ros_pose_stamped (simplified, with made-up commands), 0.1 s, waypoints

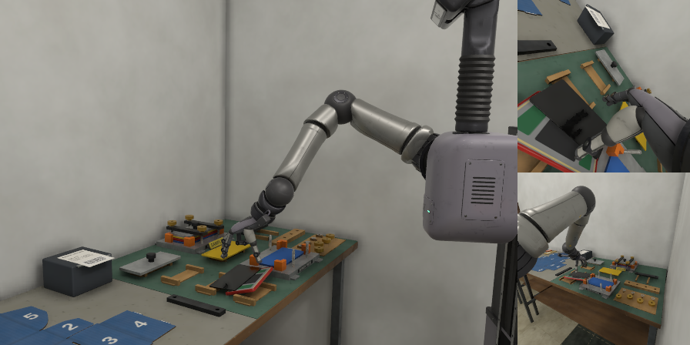R 543 -138 916, 0 0 -100, 95 -31 0, 81, tips 13 -11 103, 20 88 105, 6 89 106, -8 34 56. Base. Camera 361 1003 1307, 12 -98 -15, -99 -13 2
pose: {position: {x: 0.5434, y: -0.1377, z: 0.9157}, orientation: {x: -0.810, y: -0.587, z: 0.001, w: 0.000}}
gripper: {position: 0.0806}
thumb: {thumb_x: 0.0127, thumb_y: -0.0108, thumb_z: 0.1032}
index: {index_x: 0.0199, index_y: 0.0879, index_z: 0.1047}
middle: {middle_x: 0.0056, middle_y: 0.0895, middle_z: 0.1057}
ring: {ring_x: -0.0083, ring_y: 0.0340, ring_z: 0.0555}
base: {forward: 0.0000, left: 0.0000, turn_left: 0.000}

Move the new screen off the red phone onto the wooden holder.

pose: {position: {x: 0.5543, y: -0.1260, z: 0.9068}, orientation: {x: -0.807, y: -0.590, z: 0.001, w: 0.001}}
thumb: {thumb_x: 0.0128, thumb_y: -0.0098, thumb_z: 0.1038}
index: {index_x: 0.0196, index_y: 0.0887, index_z: 0.1050}
middle: {middle_x: 0.0055, middle_y: 0.0897, middle_z: 0.1057}
ring: {ring_x: -0.0083, ring_y: 0.0340, ring_z: 0.0556}
base: {forward: -0.0001, left: 0.0000, turn_left: 0.000}
